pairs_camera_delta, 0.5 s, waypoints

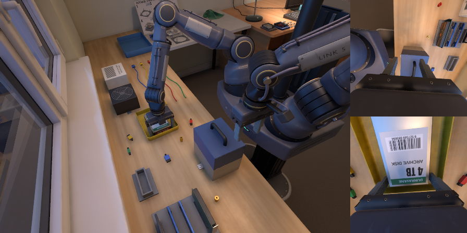R -68 63 984, 8 70 71, 90 -36 25, 110. L 223 50 595, 9 71 70, -92 33 -22, 60. Base. Camera 751, -9 -70 -71

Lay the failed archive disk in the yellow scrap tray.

R: position x=-2 y=-17 z=-17 rotation rx=-0.2 ry=+0.4 rz=-0.2 | L: position x=+0 y=+0 z=+0 rotation rx=+0.1 ry=+0.0 rz=+0.1 | base forward=+0 left=+0 turn_left=+0.0
